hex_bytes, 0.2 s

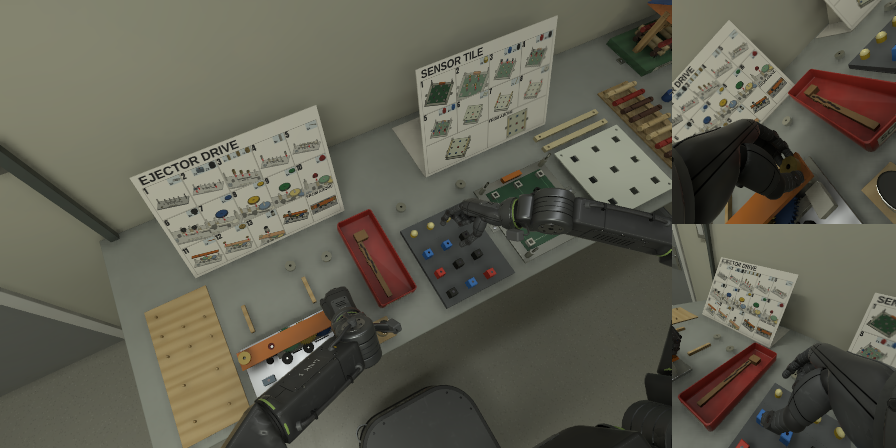R 257 777 330, -41 87 -29, -59 0 81, 32, tips 13 9 105, 12 70 105, 5 36 62, -8 34 56, -18 33 50. L 16 859 180, 0 100 0, 36 0 -93, 17, tips 19 -24 104, 19 -55 105, 4 -53 105, -8 -34 48, -18 -34 44. Base. Camera 940, 0 91 41, 100 0 0

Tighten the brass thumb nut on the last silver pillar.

8008008008008008009978008008008008008008008008008008008008008008007FB7FF801817802867F7F7E57FF8008008008008008008007F47F57F5800800800800800800
